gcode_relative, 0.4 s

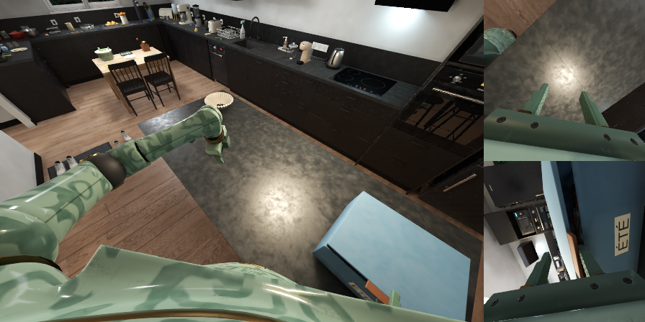R 160 -445 198, 75 -59 -28, -23 17 -96, 52. L 518 170 385, 26 -5 -96, 97 1 26, 60. Base. Head 10 50. Camera 86 13 875, 63 11 -77, 17 -99 0

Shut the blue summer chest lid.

T1 G91 G1 X0.5 Y0.3 Z-21.4 A-0.8 B-0.6 C0.1 S51.6
